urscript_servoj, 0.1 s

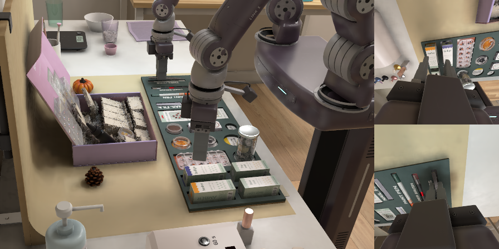R joints 18 22 39 97 1 23 -19, 387 -291 33, -2 2 -100, 1 -100 -2, 7. L joints 10 23 14 108 -1 36 -28, 421 255 128, -2 1 -100, -33 -94 0, 40. Torso joints 629. Base. Camera 694 1006 674, -26 -81 -52, -96 25 9
servoj([0.3097, 0.3823, 0.6815, 1.6986, 0.0187, 0.4064, -0.3360]) # right
rq_move(235) # right
servoj([0.1746, 0.4045, 0.2373, 1.8897, -0.0190, 0.6232, -0.4930]) # left
rq_move(147) # left
set_torso([0.629])
set_base([0.000, 0.000, 0.0000])

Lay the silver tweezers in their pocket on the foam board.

servoj([0.3110, 0.3961, 0.6910, 1.6928, 0.0316, 0.3848, -0.3472]) # right
rq_move(199) # right
set_base([0.000, 0.000, -0.0001])
